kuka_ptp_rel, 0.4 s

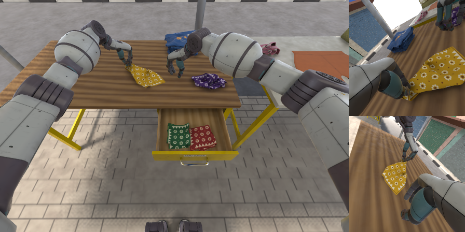R joints 93 28 -74 78 72 -54 -2, 861 -7 879, -1 0 -100, 66 75 -1, 32, tips 21 32 153, 30 84 155, 6 84 155. L joints 89 25 -41 39 73 -65 -47, 986 304 858, 1 0 -100, -71 70 0, 0, tips 17 -51 153, 26 -64 155, 4 -62 156. Torso joints 461. Base. Head 0 56. Camera 198 0 1407, 56 0 -83, 0 -100 0

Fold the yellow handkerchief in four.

R: PTP_REL {A1 0.05, A2 -0.77, A3 -0.22, A4 -0.26, A5 -1.62, A6 0.05, A7 2.51}
L: PTP_REL {A1 -0.05, A2 -0.18, A3 0.07, A4 -0.48, A5 0.05, A6 0.19, A7 -0.38}
L: SET_thumb({thumb_x 0.1, thumb_y 1.1, thumb_z 0.5})
